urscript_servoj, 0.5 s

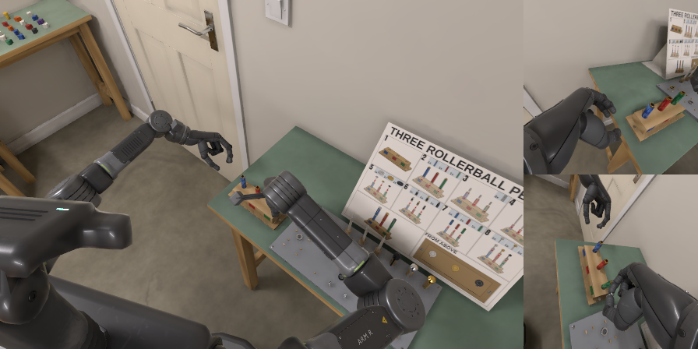R joints 59 37 -52 116 48 -87 38, 479 -115 91, -6 -2 -100, 92 39 -7, 0, tips 18 35 106, 19 53 108, 6 43 71, -10 41 62, -21 40 57. L joints 67 24 -54 51 104 -64 -11, 615 89 59, -37 -56 -74, -84 54 1, 30, tips 15 -25 124, 23 -69 125, 6 -69 125, -10 -40 66, -21 -39 60. Torso joints 244. Base. Camera 17 -259 868, 57 21 -79, 29 -96 -5
servoj([1.0281, 0.6535, -0.9155, 2.0170, 0.8308, -1.5190, 0.6606]) # right
rq_move(255) # right
set_thumb([0.018, 0.035, 0.106]) # right
set_index([0.019, 0.053, 0.108]) # right
set_middle([0.006, 0.043, 0.071]) # right
set_ring([-0.010, 0.041, 0.062]) # right
set_little([-0.021, 0.040, 0.057]) # right
servoj([1.1742, 0.4269, -0.9405, 0.8962, 1.8095, -1.1249, -0.1886]) # left
rq_move(176) # left
set_thumb([0.015, -0.025, 0.124]) # left
set_index([0.023, -0.069, 0.125]) # left
set_middle([0.006, -0.069, 0.125]) # left
set_ring([-0.010, -0.040, 0.066]) # left
set_little([-0.021, -0.039, 0.060]) # left
set_torso([0.244])
set_base([0.000, 0.000, 0.0000])

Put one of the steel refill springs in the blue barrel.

servoj([1.2439, 0.2688, -0.9884, 1.5238, 0.8328, -1.5798, 0.5832]) # right
set_thumb([0.018, 0.036, 0.105]) # right
set_index([0.019, 0.052, 0.107]) # right
set_little([-0.021, 0.039, 0.057]) # right
servoj([1.1736, 0.4281, -0.9404, 0.8988, 1.8097, -1.1249, -0.1874]) # left
rq_move(175) # left
set_thumb([0.015, -0.024, 0.124]) # left
set_middle([0.006, -0.070, 0.125]) # left
set_ring([-0.010, -0.040, 0.067]) # left
set_little([-0.022, -0.039, 0.060]) # left
set_base([0.000, 0.000, -0.0001])
